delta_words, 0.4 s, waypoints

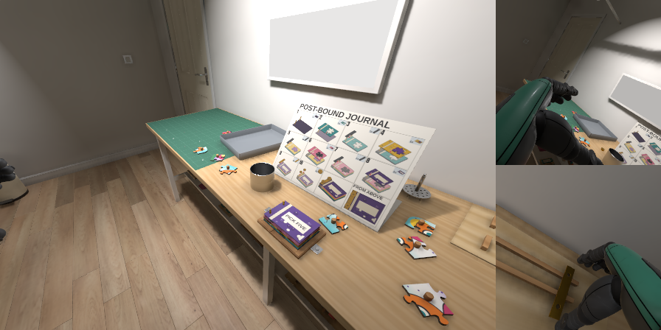R 851 401 138, -2 100 -2, 84 3 54, 95, tips 15 -8 124, 21 100 126, 4 102 126, -13 103 122, -28 100 104. L -357 167 206, 79 14 60, 50 41 -76, 96, tips 15 12 123, 21 -106 124, 4 -106 125, -13 -107 122, -28 -104 102. Base. Head 8 17. Camera 453, -2 52 86, 100 3 0

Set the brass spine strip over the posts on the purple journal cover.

R left 2 down 26 tipaway 0 open 1t500500501i500502499r500500500l500501499 L right 0 B500500500
